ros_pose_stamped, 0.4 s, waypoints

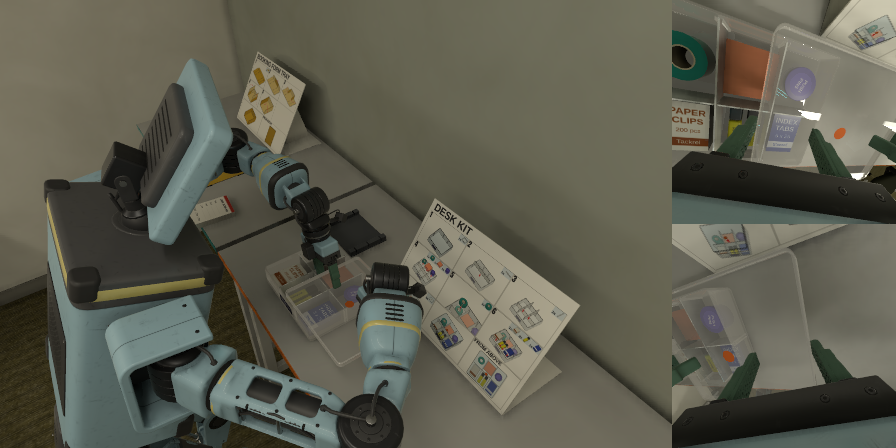R 454 -237 110, -1 25 -97, 1 -97 -25, 72. L 452 -38 109, 1 -25 -97, 2 -97 25, 72. Base. Camera 65 -810 1012, 37 67 -65, 85 -52 -6
right_pose: {position: {x: 0.4543, y: -0.2372, z: 0.1099}, orientation: {x: -0.992, y: -0.003, z: 0.005, w: 0.128}}
right_gripper: {position: 0.0718}
left_pose: {position: {x: 0.4525, y: -0.0378, z: 0.1089}, orientation: {x: 0.992, y: 0.009, z: 0.003, w: 0.124}}
left_gripper: {position: 0.0723}
base: {forward: 0.0000, left: 0.0000, turn_left: 0.000}

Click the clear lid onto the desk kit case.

right_pose: {position: {x: 0.4521, y: -0.1456, z: 0.1104}, orientation: {x: -0.991, y: -0.004, z: 0.005, w: 0.134}}
right_gripper: {position: 0.0699}
left_pose: {position: {x: 0.4509, y: 0.0476, z: 0.1092}, orientation: {x: 0.992, y: 0.005, z: 0.000, w: 0.127}}
left_gripper: {position: 0.0703}
